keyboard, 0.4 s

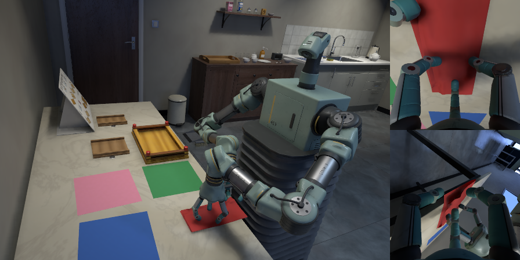R 208 680 827, 5 60 -80, 4 -80 -60, 50, tips 0 -33 147, 29 17 147, -29 17 147. L 112 678 728, 0 100 0, 81 1 -59, 60, tips 0 38 146, 33 -19 147, -33 -19 146. Base. Camera 693, 4 43 90, 100 -9 0

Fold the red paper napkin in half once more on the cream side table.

R> d5 s12 x16 thumb 0 10 0 index -7 -5 0 middle 6 -4 -1
